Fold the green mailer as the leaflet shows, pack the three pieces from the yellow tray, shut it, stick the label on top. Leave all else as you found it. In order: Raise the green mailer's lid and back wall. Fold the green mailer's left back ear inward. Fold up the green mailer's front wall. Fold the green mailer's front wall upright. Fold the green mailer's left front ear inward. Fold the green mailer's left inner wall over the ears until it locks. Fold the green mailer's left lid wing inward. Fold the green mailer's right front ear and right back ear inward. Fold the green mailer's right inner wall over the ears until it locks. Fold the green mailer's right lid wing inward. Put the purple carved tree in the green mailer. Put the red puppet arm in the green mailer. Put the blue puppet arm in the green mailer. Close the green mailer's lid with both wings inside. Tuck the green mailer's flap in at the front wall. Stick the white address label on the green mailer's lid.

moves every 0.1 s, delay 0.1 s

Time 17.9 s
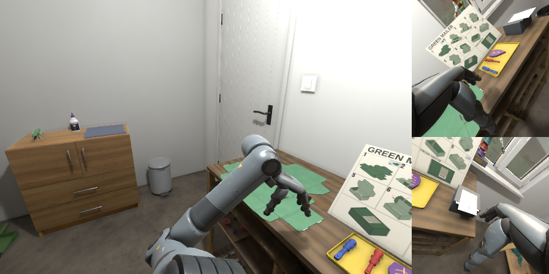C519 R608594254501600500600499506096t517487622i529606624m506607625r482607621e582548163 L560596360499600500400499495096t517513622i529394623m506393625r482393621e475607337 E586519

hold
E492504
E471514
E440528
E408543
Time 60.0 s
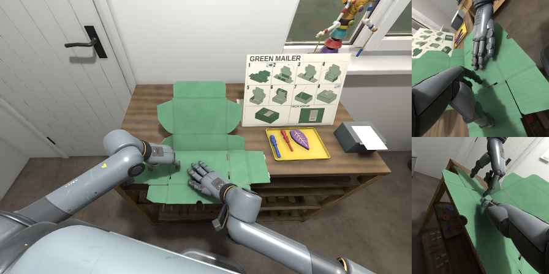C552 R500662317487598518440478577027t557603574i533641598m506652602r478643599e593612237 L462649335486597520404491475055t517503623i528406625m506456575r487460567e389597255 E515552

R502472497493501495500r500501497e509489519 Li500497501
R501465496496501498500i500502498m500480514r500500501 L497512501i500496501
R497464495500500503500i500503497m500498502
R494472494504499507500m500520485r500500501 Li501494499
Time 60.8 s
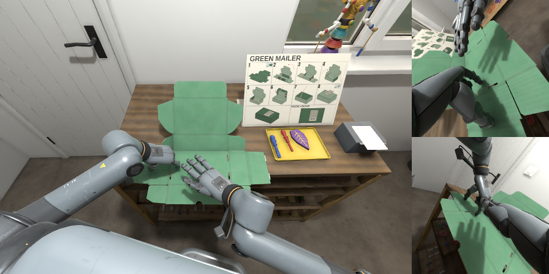C552 R495642309469591527445460573027t558603574i533643597m506651604r478644597e596610226 L462650335487597519403492475055t517503623i528407625m506456575r487460567e388596254 E515552

R489499486510498515500m500502497 Li501491499
R489499486510498515500m500501499
R489499487510498515500 Li501490498
R490500488510498515500
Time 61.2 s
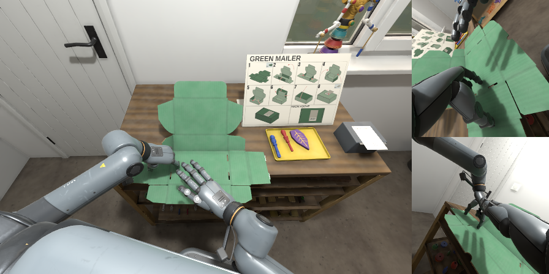C552 R489640303449576539454437563028t557603574i533643597m506653601r478644597e586614206 L462649335487597520403492475055t517503623i528406626m506456575r487460567e388596254 E515552

R491501490508498513500 Li501490498
R493501494505499509500 Li501490498
R497501499502500504500 Li501490498
hold
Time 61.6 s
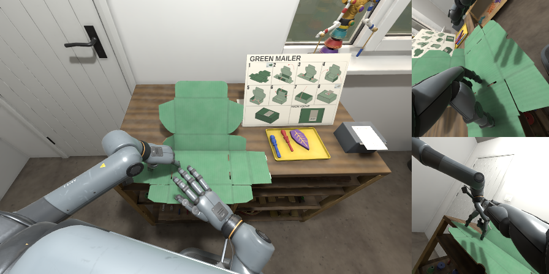C552 R486639300439565545462426556028t557603574i533643597m506653602r478644597e577615196 L462650335487597520404492475058t517503623i528402625m506456575r487460567e389597254 E515552

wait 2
Li501494498
R501501502500500500500 Li501495498
R501501503
hold
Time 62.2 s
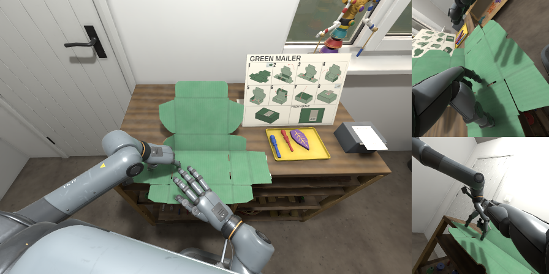C552 R486639300439565545462426556028t557603574i533643597m506653602r478644597e577615196 L462650335487597520404492475058t517503623i528402624m506456575r487460567e389596254 E515552

R500501503 Li500496500
hold
Li500497500
Rt503499500i500499501
Rt518484510i499492509m500481515r501494506
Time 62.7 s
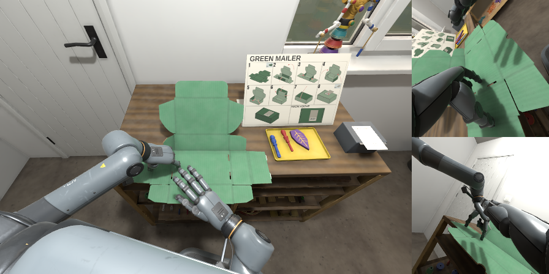C552 R486639300439565545462426556028t557603574i533643597m506653602r478644597e577615196 L462650335487597520404492475057t517503623i528403625m506456575r487460567e389597254 E515552

Rt522455528i497480518m500434523r504459522 Li500497499
Rt502427543i496471522m500402493r508414508
Rt461412540i497472517m500418457r507411470 Li500498500
Rt445427522m500461453r504445450
